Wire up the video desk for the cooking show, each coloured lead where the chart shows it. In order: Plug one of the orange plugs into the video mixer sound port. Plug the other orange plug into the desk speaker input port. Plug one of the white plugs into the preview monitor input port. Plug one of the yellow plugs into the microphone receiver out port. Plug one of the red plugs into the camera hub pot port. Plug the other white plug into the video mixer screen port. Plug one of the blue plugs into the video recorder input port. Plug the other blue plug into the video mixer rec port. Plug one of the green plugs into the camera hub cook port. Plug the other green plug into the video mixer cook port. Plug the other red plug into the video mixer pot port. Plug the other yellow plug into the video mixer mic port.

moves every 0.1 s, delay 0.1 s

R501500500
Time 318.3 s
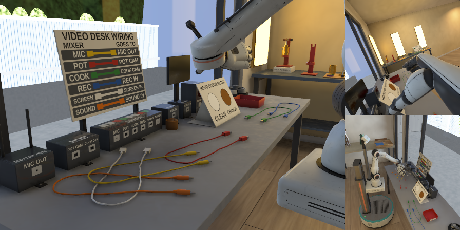C514 R544522526486543589589466530137t521485675i530648677m506649678r482650673l460647646e606452436

Ri499500500m500498500
Ri497500500m500473498r500485502l500497502
Ri494500500m501437479r501441491l502469509
Ri493500499m502423446r502417458l509424494
Rm503446439r503430425l510414454
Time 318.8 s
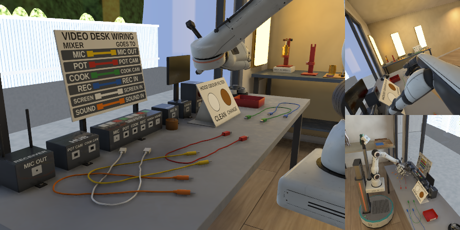C514 R544523526486543589589466530118t521484675i525648677m506599666r483607670l462626654e606452436

Rm502478457r502469435l506446436
Rm501495484l501487452
Rm500499491r501500491l499502479
Rm500500494r501500497l501500495
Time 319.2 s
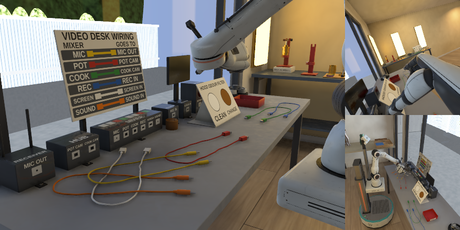C514 R544523526486543589589466530097t521484675i522643678m509562611r485557596l469555591e606452436

Rl501500497 B500498500
Rl501500497 B502493500
R501499501 B503487500
B505480500
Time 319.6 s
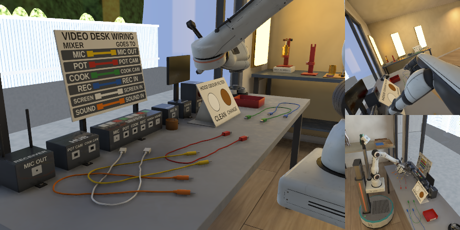C514 R545522527486542590589466530097t521484675i522643678m509562606r486557594l469555586e607452437

B506473500
B508467500
B509461500
B510456500
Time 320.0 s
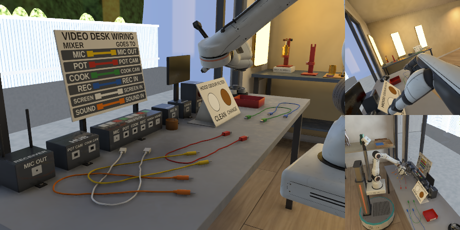C514 R551522539486542590589466530097t521484675i522643678m509562606r486557594l469555585e612452447

B511451500
B512446500
B513441500
B514438500
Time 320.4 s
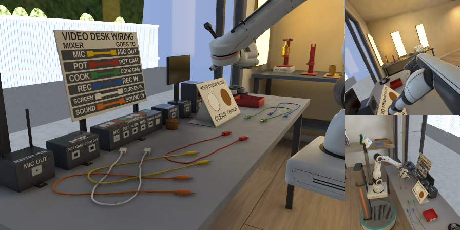C514 R562522558486543589589466530097t521484675i522643678m509562606r486557594l469555585e622452466

B515435500
B516433499
B516430499
B516429500
